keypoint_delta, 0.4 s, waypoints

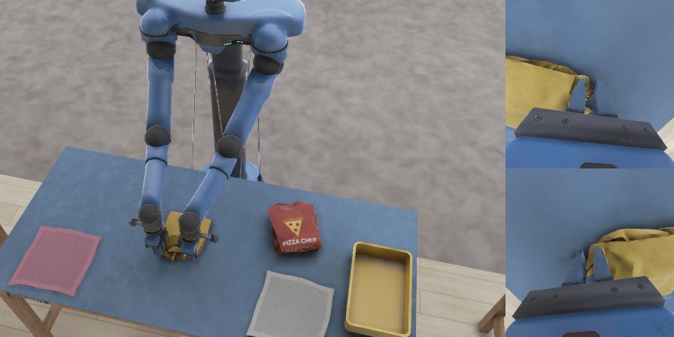R -336 1649 973, 2 100 -4, 20 3 98, 19. L -208 1651 943, -4 100 -3, -21 -3 -98, 19. Base. Camera 1691, 1 77 64, 100 -1 0

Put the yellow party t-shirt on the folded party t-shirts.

R500467496494492470493503469 L498467496495492471494502470 B499500500
